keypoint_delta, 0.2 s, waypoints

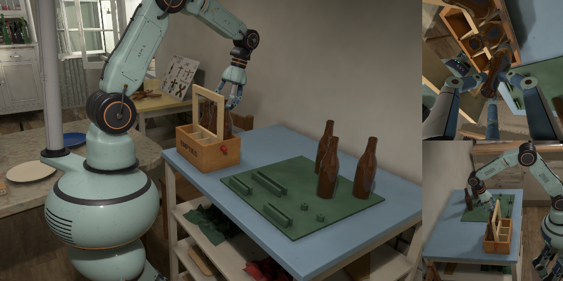R 62 356 1177, -26 95 -17, 88 16 -45, 23, tips 0 -19 146, 17 10 146, -18 10 145. Base. Camera 596, 0 39 92, 100 -1 0

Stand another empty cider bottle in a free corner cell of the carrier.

R500524500513503493487498507t500512495i486492493m513490492
